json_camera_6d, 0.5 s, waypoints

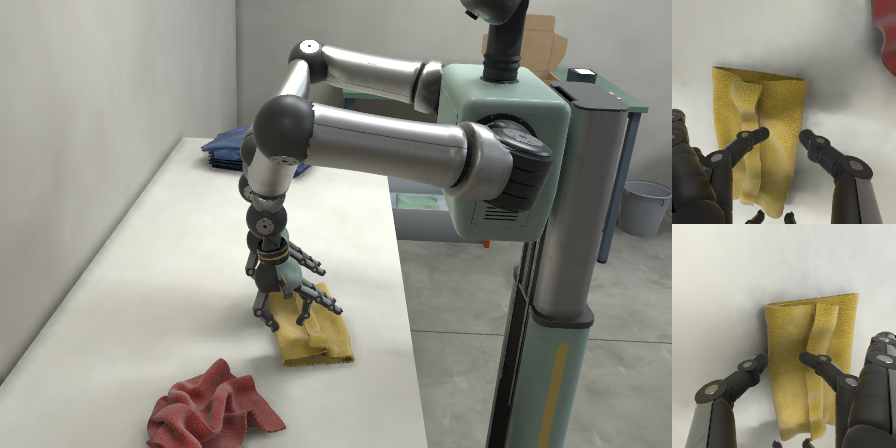R -133 127 1552, 14 89 44, 97 -21 12, 34, tips 0 -27 145, 23 98 133, 0 25 147, -23 102 130. L -98 196 1395, 13 89 44, -97 22 -14, 33, tips 0 26 145, 23 -103 129, 0 -24 147, -23 -99 132. Base. Camera 1625, 5 -91 -41
{"right": {"position": [-0.133, 0.127, 1.552], "rotation": [-0.197, -0.409, 0.891, 0.971, -0.210, 0.118], "gripper": 0.034, "thumb": [0.000, -0.027, 0.145], "index": [0.023, 0.098, 0.133], "middle": [0.000, 0.025, 0.147], "ring": [-0.023, 0.102, 0.130]}, "left": {"position": [-0.098, 0.196, 1.395], "rotation": [0.223, 0.409, -0.885, -0.966, 0.216, -0.144], "gripper": 0.033, "thumb": [0.000, 0.026, 0.145], "index": [0.023, -0.103, 0.129], "middle": [0.000, -0.024, 0.147], "ring": [-0.023, -0.099, 0.132]}, "base": [0.000, 0.000, 0.000]}

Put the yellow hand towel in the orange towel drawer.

{"right": {"position": [-0.136, 0.163, 1.563], "rotation": [-0.197, -0.408, 0.891, 0.970, -0.210, 0.119], "gripper": 0.034, "thumb": [0.000, -0.027, 0.145], "index": [0.023, 0.103, 0.129], "middle": [0.000, 0.024, 0.147], "ring": [-0.023, 0.103, 0.129]}, "left": {"position": [-0.104, 0.231, 1.414], "rotation": [0.223, 0.409, -0.885, -0.966, 0.215, -0.144], "gripper": 0.033, "thumb": [0.000, 0.026, 0.145], "index": [0.023, -0.103, 0.129], "middle": [0.000, -0.025, 0.147], "ring": [-0.023, -0.103, 0.128]}, "base": [0.000, 0.000, 0.000]}
